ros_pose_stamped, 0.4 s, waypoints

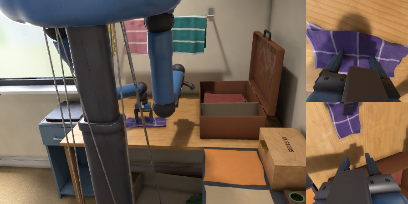R 446 -226 912, 31 11 -95, 95 0 31, 50. L 467 -17 774, 0 0 -100, 3 -100 0, 80. Base. Camera -981 -388 1516, 90 19 -38, 17 -98 -8
right_pose: {position: {x: 0.4463, y: -0.2258, z: 0.9119}, orientation: {x: 0.691, y: 0.704, z: 0.148, w: 0.073}}
right_gripper: {position: 0.0501}
left_pose: {position: {x: 0.4675, y: -0.0165, z: 0.7735}, orientation: {x: 1.000, y: 0.013, z: 0.002, w: 0.000}}
left_gripper: {position: 0.0802}
base: {forward: 0.0000, left: 0.0000, turn_left: 0.000}

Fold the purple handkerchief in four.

right_pose: {position: {x: 0.4466, y: -0.2258, z: 0.9117}, orientation: {x: 0.691, y: 0.704, z: 0.148, w: 0.073}}
left_pose: {position: {x: 0.4675, y: -0.0154, z: 0.7712}, orientation: {x: 1.000, y: 0.013, z: 0.001, w: 0.000}}
left_gripper: {position: 0.0728}
base: {forward: 0.0000, left: 0.0001, turn_left: 0.000}
